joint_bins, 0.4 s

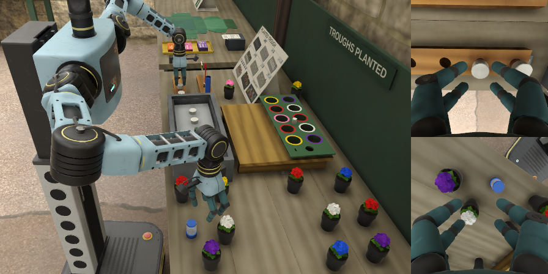R joints 111 72 -125 113 -89 74 91, 422 -326 152, 0 0 -100, -62 79 1, 48, tips 19 -33 131, 19 32 131, -19 32 131, -19 -32 131. L joints 41 109 -78 103 -82 54 -87, 277 561 86, 0 0 -100, 15 -99 0, 34, tips 19 25 131, 19 -25 131, -19 -26 131, -19 25 131. Torso joints 745. Base. Camera 412 -983 862, 0 81 -59, 100 2 2

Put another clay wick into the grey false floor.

128 128 128 128 128 128 128 111 128 128 128 128 128 128 128 128 128 128 128 128 128 128 128 129 127 128 130 77 128 128 128 128 128 128 128 128 128 128 128 128 128 128 128 128
